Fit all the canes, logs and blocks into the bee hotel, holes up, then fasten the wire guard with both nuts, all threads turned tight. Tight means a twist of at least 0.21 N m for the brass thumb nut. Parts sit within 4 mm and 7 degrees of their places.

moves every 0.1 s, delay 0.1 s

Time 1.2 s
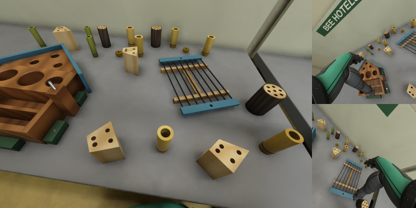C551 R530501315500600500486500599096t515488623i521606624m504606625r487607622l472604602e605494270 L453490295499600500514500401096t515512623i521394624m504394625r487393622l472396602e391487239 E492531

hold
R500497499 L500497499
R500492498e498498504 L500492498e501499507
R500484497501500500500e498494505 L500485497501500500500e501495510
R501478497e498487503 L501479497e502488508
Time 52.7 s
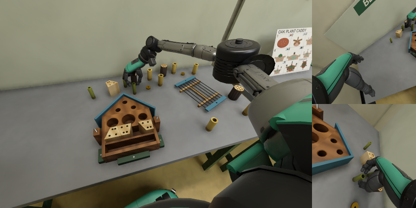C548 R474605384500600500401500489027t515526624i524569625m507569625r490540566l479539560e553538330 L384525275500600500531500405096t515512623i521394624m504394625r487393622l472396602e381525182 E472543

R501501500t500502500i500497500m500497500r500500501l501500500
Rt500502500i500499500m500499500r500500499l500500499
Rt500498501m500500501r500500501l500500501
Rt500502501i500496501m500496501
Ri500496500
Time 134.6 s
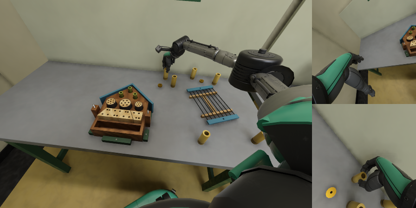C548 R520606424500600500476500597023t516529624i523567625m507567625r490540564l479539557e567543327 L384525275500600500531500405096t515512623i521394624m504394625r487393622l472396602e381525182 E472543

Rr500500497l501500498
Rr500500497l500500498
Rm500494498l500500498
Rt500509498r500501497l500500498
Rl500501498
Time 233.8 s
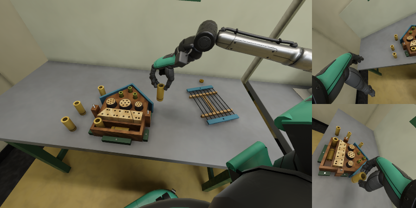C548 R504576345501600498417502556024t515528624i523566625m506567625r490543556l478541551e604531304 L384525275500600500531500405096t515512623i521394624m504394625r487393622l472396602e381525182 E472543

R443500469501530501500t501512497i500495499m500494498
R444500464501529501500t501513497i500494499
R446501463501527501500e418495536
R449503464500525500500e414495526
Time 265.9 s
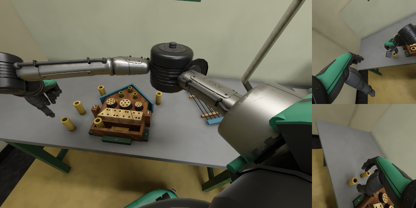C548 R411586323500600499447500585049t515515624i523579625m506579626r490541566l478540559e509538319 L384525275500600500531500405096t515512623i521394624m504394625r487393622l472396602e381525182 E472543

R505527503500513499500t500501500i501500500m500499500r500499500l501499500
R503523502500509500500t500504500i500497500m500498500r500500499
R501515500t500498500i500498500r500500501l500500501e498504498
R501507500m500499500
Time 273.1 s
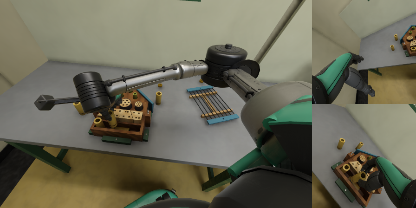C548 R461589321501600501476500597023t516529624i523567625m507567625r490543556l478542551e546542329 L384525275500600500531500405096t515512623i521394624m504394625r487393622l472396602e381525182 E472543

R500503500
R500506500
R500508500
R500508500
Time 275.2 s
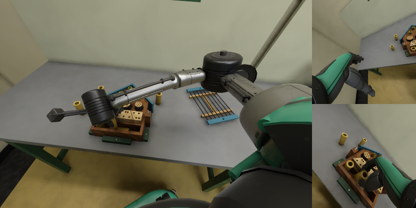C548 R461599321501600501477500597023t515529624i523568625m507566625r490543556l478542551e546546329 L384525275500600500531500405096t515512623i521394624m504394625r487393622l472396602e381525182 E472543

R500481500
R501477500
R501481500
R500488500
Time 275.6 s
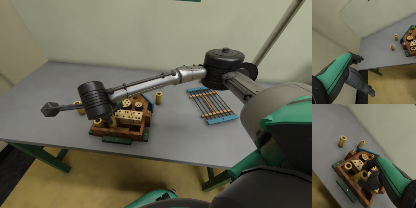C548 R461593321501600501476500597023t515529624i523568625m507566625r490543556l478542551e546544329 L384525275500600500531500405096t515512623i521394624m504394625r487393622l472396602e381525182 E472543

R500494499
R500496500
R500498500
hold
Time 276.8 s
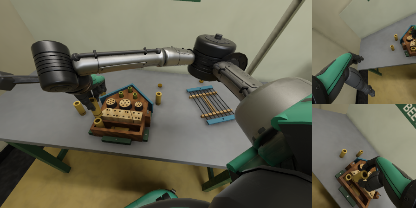C548 R447576322501600500476500597023t515529624i523568625m507566625r490543556l478542551e535536329 L384525275500600500531500405096t515512623i521394624m504394625r487393622l472396602e381525182 E472543

R431501505e442495478
R434510505500500501500e445500473
R441522504e452506471
R462541503e470517479
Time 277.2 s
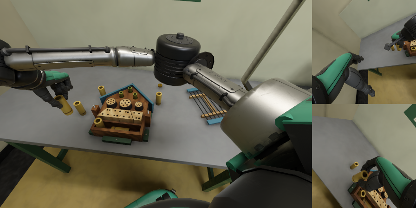C548 R420578324502600500476501597023t515529624i523568625m507566625r490543556l478542551e512534320 L384525275500600500531500405096t515512623i521394624m504394625r487393622l472396602e381525182 E472543

R483555502e488525489
R497557502e498527495
R501547501e500521496
R501531500
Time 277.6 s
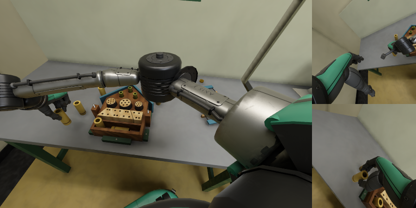C548 R413598324502600500476500597023t515529624i523568625m507566625r490543556l478542551e503542314 L384525275500600500531500405096t515512623i521394624m504394625r487393622l472396602e381525182 E472543

R501517500
R500508499
R500504500
hold
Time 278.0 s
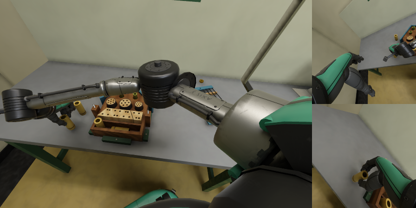C548 R413605324501600500476500597023t515529624i523568625m507566625r490543556l478542551e503546313 L384525275500600500531500405096t515512623i521394624m504394625r487393622l472396602e381525182 E472543

R501500500
R501500500
hold
hold
Ri500496499m499496498
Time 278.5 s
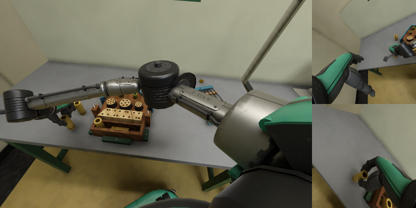C548 R413605324501600500476500597023t515529624i523568625m507566625r490543556l478542551e503546313 L384525275500600500531500405096t515512623i521394624m504394625r487393622l472396602e381525182 E472543

R500500500
R500503500
R500506499500500501500i499495499
R500506499t501510497
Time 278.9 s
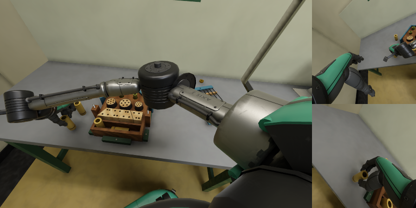C548 R413606325501600500476500597023t515529624i524568625m506566624r490543556l478542551e503547313 L384525275500600500531500405096t515512623i521394624m504394625r487393622l472396602e381525182 E472543

R500505500i499494499m500495498e501507499
R500504500t501511497e501509498
Re501509498
R500501500
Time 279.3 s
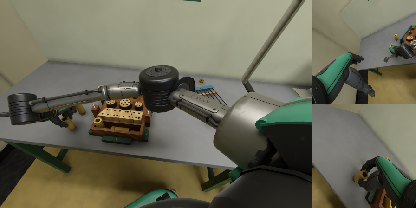C548 R413608324500600500476500597022t515529624i524568625m506566624r490543556l478542551e504549312 L384525275500600500531500405096t515512623i521394624m504394625r487393622l472396602e381525182 E472543

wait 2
Rt501508498i499495499m500497499
Rt500503500i500498500m500499500
Rt500499500i500501500m500501500
Rt500499500i500501500m500501500
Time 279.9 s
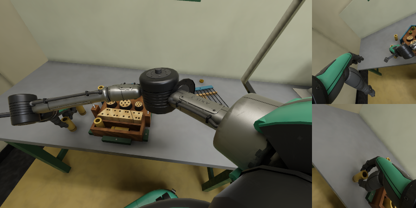C548 R413608324500600500476500597023t515529624i524568625m506566624r490543556l478542551e504550312 L384525275500600500531500405096t515512623i521394624m504394625r487393622l472396602e381525182 E472543

Rt500498500i500502500m500502500
Rt500498500i500503500m500503500
Rt500493500i500506500m500506500r500499502l500499501
Rt500488500i500510500m500511501r500497503
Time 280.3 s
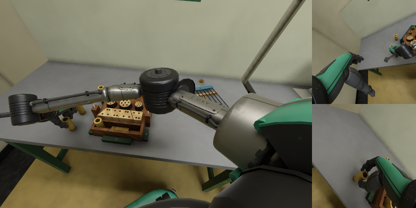C548 R413609324500600500476500597029t515526624i524571626m506569625r490543556l478542551e504550312 L384525275500600500531500405096t515512623i521394624m504394625r487393622l472396602e381525182 E472543

Rt500489500r500498506l501498505
Rm501507500r500499504l501499504
Rr500500503l501498504
Rr500501504l501498503
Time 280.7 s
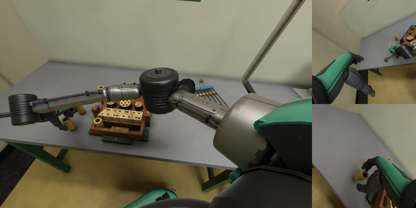C548 R413609324500600500476500597050t515515624i524580626m506579625r490540561l479540555e504550312 L384525275500600500531500405096t515512623i521394624m504394625r487393622l472396602e381525182 E472543

Rt500499500
Rl500500502
Rr500500502
hold
Rl500501501
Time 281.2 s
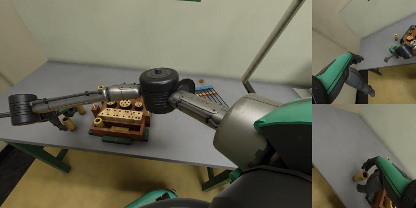C548 R413609324500600500476500597052t515514624i524580626m507580625r490541566l479538559e504550312 L384525275500600500531500405096t515512623i521394624m504394625r487393622l472396602e381525182 E472543

R501498500
R501492500
R500483500
R500469500
R500458500
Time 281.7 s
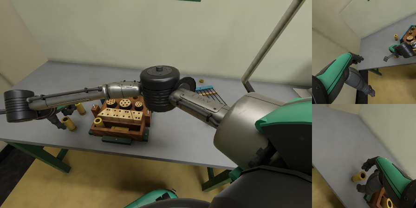C548 R413604324500600500476500597052t515514624i524580626m507580625r490541566l479539559e504549313 L384525275500600500531500405096t515512623i521394624m504394625r487393622l472396602e381525182 E472543

R500456500
R500462499e499476504
R500473499e499476503
R500482500e499482502
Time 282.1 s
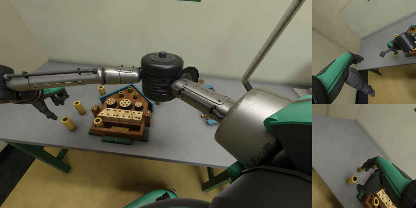C548 R413588324500600500476500597052t515514624i524580626m507580625r490541566l479539559e504542314 L384525275500600500531500405096t515512623i521394624m504394625r487393622l472396602e381525182 E472543

R500492499e500492501
hold
hold
hold
R500506500t500501500m500499500
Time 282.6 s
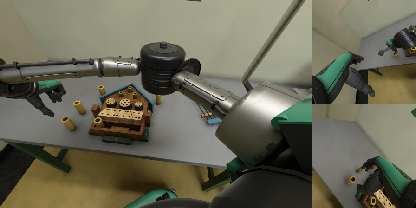C548 R413584324500600500476500597052t515514624i524580626m507580625r490541566l479539559e504537315 L384525275500600500531500405096t515512623i521394624m504394625r487393622l472396602e381525182 E472543

R499514501t500505500i500497500m500498500r500500499
R499524501t500502500r500499500
R499528500t500502500i500499500m500499500
R500523500t500506500i499497500m500497500r500500499l500500499
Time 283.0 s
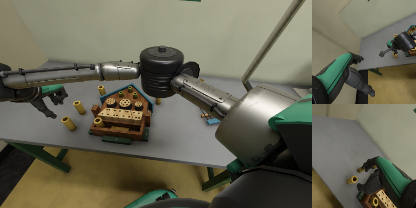C548 R413590324500600500476500597047t515516624i524578626m507579625r490540566l479539559e504539314 L384525275500600500531500405096t515512623i521394624m504394625r487393622l472396602e381525182 E472543

R500514500t500501500i500499500m500500501r499500500l501500500
R500506500t500504500i500496500m500498500r500500499
R500503500t500498500i501500500m500499500r500500501l500500501
hold
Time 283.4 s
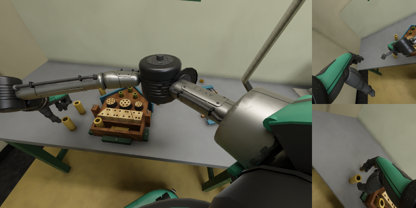C548 R413597324500600500476500597043t515519624i524576626m507578625r490540565l479539559e503543314 L384525275500600500531500405096t515512623i521394624m504394625r487393622l472396602e381525182 E472543

Ri500501500
R501500500
hold
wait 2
R500505500499500500500t500502500i500498500m500499500
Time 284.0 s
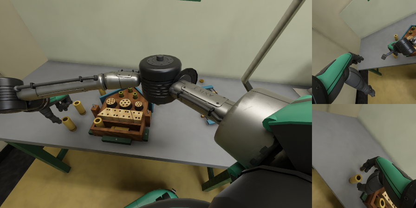C548 R413597324500600500476500597044t515518624i524576626m507576625r490540566l479539560e504543314 L384525275500600500531500405096t515512623i521394624m504394625r487393622l472396602e381525182 E472543

R501511500t500507499i499496499m500497499r500500498l500500498
R501516500t500504500i500496500m500496500r499500500l501500500
R501517501t500504500i500498500m500498500r500500499
R500514500t500500501r500500501l500500501
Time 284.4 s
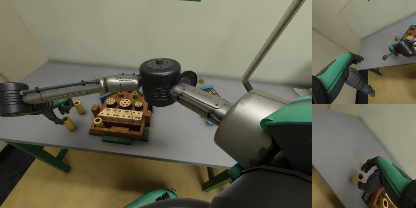C548 R413602324500600499476501597035t515522624i524572625m506573625r490540565l479539559e504545313 L384525275500600500531500405096t515512623i521394624m504394625r487393622l472396602e381525182 E472543

R500508500t500501500i500499500e499500499
R500504500t500506499i500496500m500496500r500500499l500500499
Rt500501500i500499500m500500501r500501500l501500500
Rt500506499i500498500m500498500r500500499l500500499
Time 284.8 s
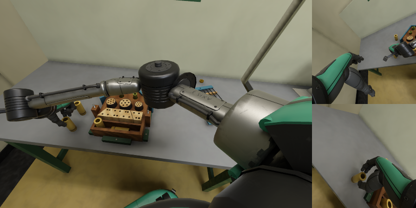C548 R413605325500600499476501597030t515525624i524570625m506571625r490540565l479539559e504546313 L384525275500600500531500405096t515512623i521394624m504394625r487393622l472396602e381525182 E472543

Rt500501500i500497500m500498500r500500501l500500501
Rt500503500i500495500m500495500
Rm500495500
Ri500499500m500500499
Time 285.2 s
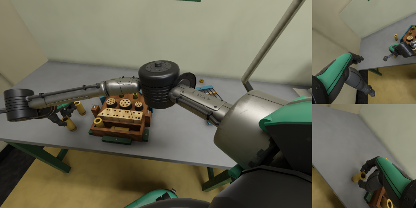C548 R413605325500600499476501597026t515527624i524567626m506568625r490540566l479539560e504546313 L384525275500600500531500405096t515512623i521394624m504394625r487393622l472396602e381525182 E472543

Rt501507498i499498499m500499499r500500498l500500498
Rt501512497i499496499m500497499r500500497l501500497
Ri499495498m500496499
Ri499494498r500500497l501501497
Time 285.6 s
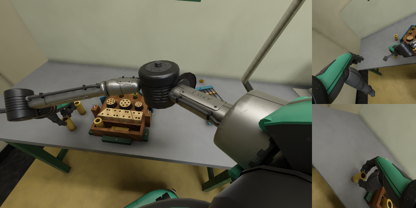C548 R413605325500600499476501597024t515529624i524568626m506568625r490540564l479539558e504546313 L384525275500600500531500405096t515512623i521394624m504394625r487393622l472396602e381525182 E472543

Rt501511497i499492498m500494498r500500497
Rr500500497l500500498
Rr500500497l500500498
hold
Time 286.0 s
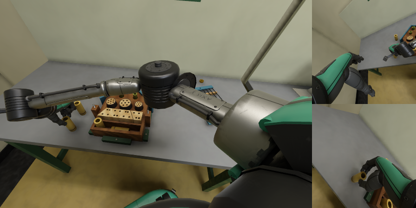C548 R413605325500600499476501597023t515529624i524567625m507567625r490540561l479540555e504546313 L384525275500600500531500405096t515512623i521394624m504394625r487393622l472396602e381525182 E472543

Rt501508498i500494499m499497499r500501497l500501498
Rl500501498
Rl500501498
R500498500r499501498
R500494499
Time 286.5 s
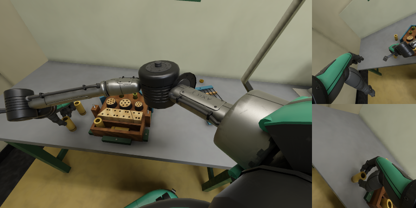C548 R413605325500600499476501597023t515529624i525567626m506567625r490541558l478541552e504546313 L384525275500600500531500405096t515512623i521394624m504394625r487393622l472396602e381525182 E472543

R501486499
R501471500r500502499l500501499
R501456500
R504445500
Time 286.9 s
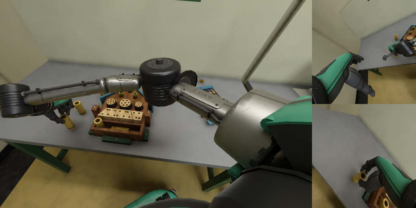C548 R413600325500600499476500597023t515529624i525567626m506567625r490542556l478541551e504544314 L384525275500600500531500405096t515512623i521394624m504394625r487393622l472396602e381525182 E472543

R511441499e509466510
R531453497e525466519
R552471496t501510498i498493498m501496499e542478526
R565489496t501511497e553493527
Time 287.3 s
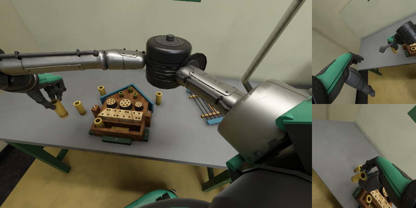C547 R418578324500600500476500597023t515529624i525567626m506567625r490543556l478542551e509532319 L384525275500600500531500405096t515512623i521394624m504394625r487393622l472396602e382525182 E472543

R568497496i498492498m500495499e556500523
R567502496i499493498e558503518
R563506495e554505512
R552511496t501510498m500496499e547506507
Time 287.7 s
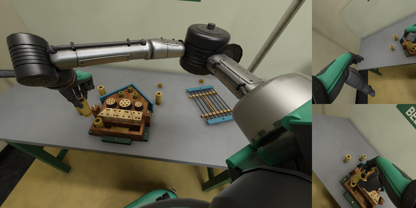C548 R445575322499600500476500597023t515529624i524567625m506566625r490543556l478542551e531531328 L384525275500600500531500405096t515512623i521394624m504394625r487393622l472396602e381525182 E472543

R540516496e536507503
R523516498
R510512499t501509498i499494499m500497499
R502507500t501508498i499495499m500498499
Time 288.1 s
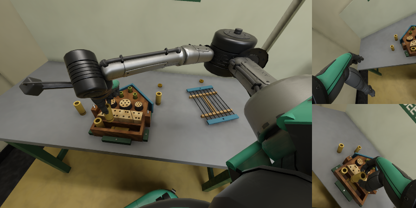C548 R461580321499600499476500597023t515529624i524567625m506566625r490543556l478542551e547533330 L384525275500600500531500405096t515512623i521394624m504394625r487393622l472396602e381525182 E472543

R500504500t501507498
R500502500i499495499r500500501
R501501500t501506498m500498499l501499501
Rt501507498
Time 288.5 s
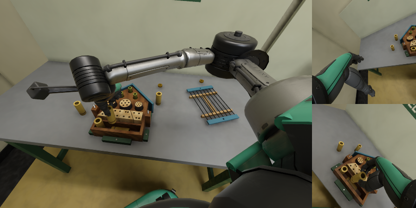C548 R462582321500600499476501597023t515528624i524567625m506567625r490543556l478542551e547534330 L384525275500600500531500405096t515512623i521394624m504394625r487393622l472396602e381525182 E472543

Rt501508498
Rt501511497i499494498m500497499
Rt501512497i499493498m500496499r500500499
R500500500l500501499
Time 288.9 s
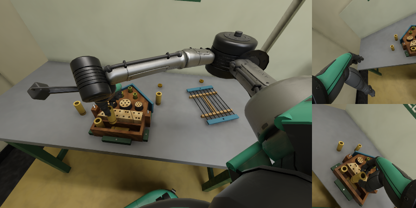C548 R462582321500600499476501597023t515529624i524567626m506567625r490543557l479541552e547535330 L384525275500600500531500405096t515512623i521394624m504394625r487393622l472396602e381525182 E472543

R501502499501500500500t501512497i499492498m500495498
R501505499502500501500
R501508499
R501511500m500496499
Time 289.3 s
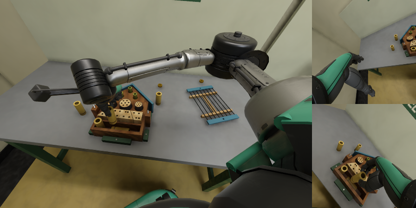C548 R462583321500600500476500597022t515529624i524567625m506566624r490543556l478542551e547535330 L384525275500600500531500405096t515512623i521394624m504394625r487393622l472396602e381525182 E472543

R499512500
R497511500
R497508500
R498504500t501511498i498493499
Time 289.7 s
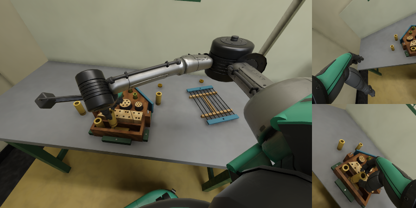C548 R462588321499600501476499597023t515529624i524567625m506566625r490543556l478542551e547537330 L384525275500600500531500405096t515512623i521394624m504394625r487393622l472396602e381525182 E472543

R499501500
R500500500
Rt501509498i499494498m501497499
R500500500t501506498i499495498m501498499
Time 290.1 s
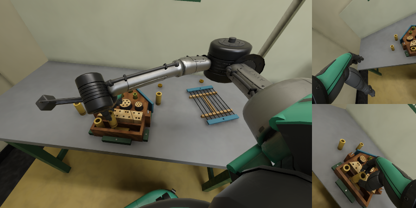C548 R461589321499600501476499597023t515529624i523567626m506566625r490543556l478542551e547538330 L384525275500600500531500405096t515512623i521394624m504394625r487393622l472396602e381525182 E472543

Rt501505499i500496499m501499500r500500501l500499501
Rt501504499i500497499r500499502l501499502
Rt501508498i499495499m500498499
R501501501499500501500i499495499
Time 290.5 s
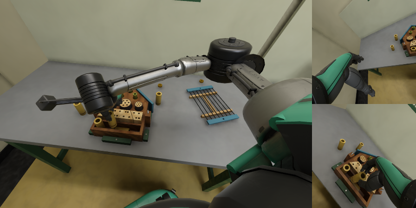C548 R461589321499600501476499597024t515528624i524567626m507567625r490543557l478541552e547538330 L384525275500600500531500405096t515512623i521394624m504394625r487393622l472396602e381525182 E472543

R501503501498500502500r500500499
R501506501t501508498m500497499r500501499l500500499
R501508501t501509498i499494499
R501508500r499501499l500501499
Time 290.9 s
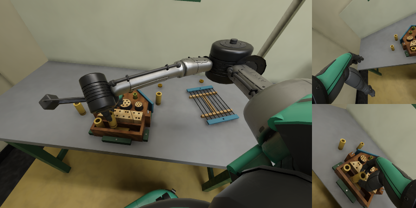C548 R461591321498600499476500597023t515529624i524567626m507567625r490542557l479541552e548539330 L384525275500600500531500405096t515512623i521394624m504394625r487393622l472396602e381525182 E472543

R500507500
R500504500t501508498i499494498
hold
Rt501507498i499495498
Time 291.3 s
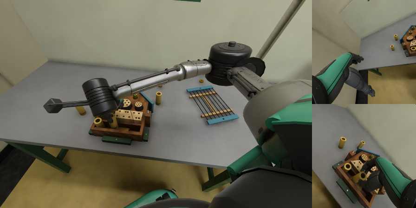C548 R462594321498600499476500597023t515529624i524567626m507567625r489543556l478542551e548540330 L384525275500600500531500405096t515512623i521394624m504394625r487393622l472396602e381525182 E472543

Rt501508498
Rt501510498i499494499
Rt501512497i499493499m500496499
R500501500t501513497m499495499r500500499
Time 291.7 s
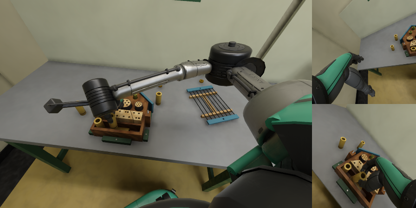C548 R462594321498600499476500597023t515529624i524567625m507567625r489543556l478542551e548540330 L384525275500600500531500405096t515512623i521394624m504394625r487393622l472396602e381525182 E472543

R500504499500500501500t501512497
R500509499t501510497m500496499
R501513500t501508498i499494498m500497499e499503499
R501515500t501506498i499495498m500498499e500503500
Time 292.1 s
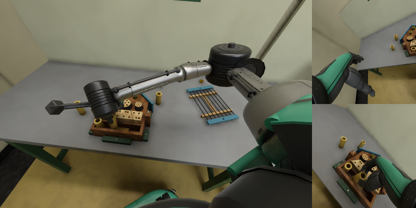C548 R461595321497600499476500597023t515529624i524567626m506567625r490543556l478542551e549541330 L384525275500600500531500405096t515512623i521394624m504394625r487393622l472396602e381525182 E472543

R500511500t501506499i499495499
R500506500499500500500t501507499r500500501
Rt502511497i499492498m500497499
Rt502512497
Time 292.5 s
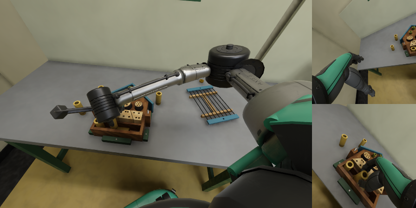C548 R461599321497600499476500597023t515528624i523567626m506566624r490543556l478542551e548542330 L384525275500600500531500405096t515512623i521394624m504394625r487393622l472396602e381525182 E472543

Rt501510497i499493498r500500499
Rt501509498m500498500
R500500499
R501495499t501510498
R501489500
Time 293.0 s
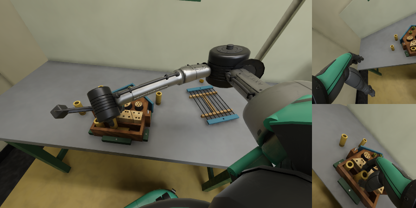C548 R462599321497600498476501597023t515529624i524567625m506566625r490543556l478542551e549542330 L384525275500600500531500405096t515512623i521394624m504394625r487393622l472396602e381525182 E472543

R500481500
R500477500t502508498i499494499
R500481500t501507498i499495499m500498499
R500489500t501506499m500499500
